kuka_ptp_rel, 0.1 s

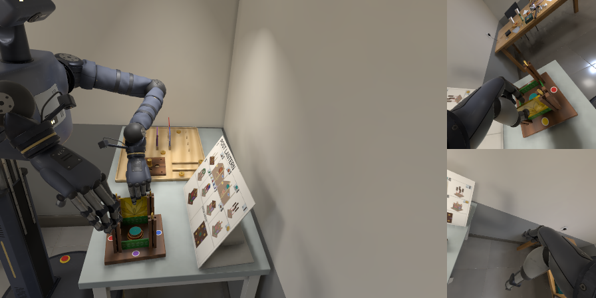R joints 95 95 -63 126 82 -90 45, 400 -421 417, 0 0 -100, 97 -26 0, 96, tips 15 -12 123, 21 106 124, 4 106 125, -13 107 122, -28 104 102. L joints 74 27 -99 119 50 -47 32, 375 -59 141, 0 -4 -100, -32 95 -4, 7, tips 15 -31 124, 15 -62 126, 6 -44 74, -10 -40 66, -22 -40 59. Torso joints 766. Base. Camera 614 -836 817, 5 87 -50, 99 1 11

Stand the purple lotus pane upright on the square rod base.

R: PTP_REL {A1 0.07, A2 -0.08, A3 0.08, A4 -0.05, A5 0.05, A6 -0.15, A7 0.00}
L: PTP_REL {A1 1.05, A2 0.02, A3 0.01, A4 0.48, A5 0.80, A6 -0.17, A7 0.34}
L: GRIP(7.8)
